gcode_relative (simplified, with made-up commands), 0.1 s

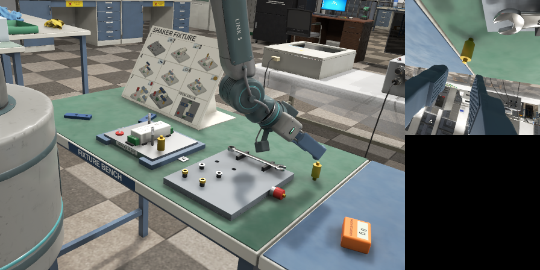R 701 -247 92, 76 -29 -58, 36 93 1, 36. Base. Camera -78 -648 450, 66 64 -39, 72 -69 7

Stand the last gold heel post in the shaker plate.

G91 G1 X2.5 Y-0.7 Z-2.6
